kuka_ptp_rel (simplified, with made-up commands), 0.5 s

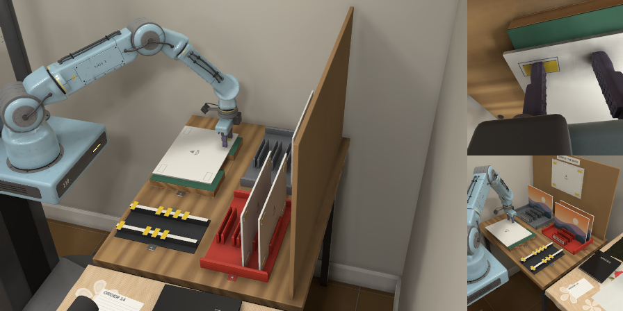R joints -47 68 -8 73 0 46 22, 525 421 46, 1 1 -100, 1 -100 -1, 44. Torso joints 582. Base. Camera 1090 -1111 1181, -27 75 -60, 95 31 -4

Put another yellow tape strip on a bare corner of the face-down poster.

PTP_REL {A1 4.73, A2 -7.68, A3 1.20, A4 13.45, A5 1.10, A6 -7.05, A7 -3.25}
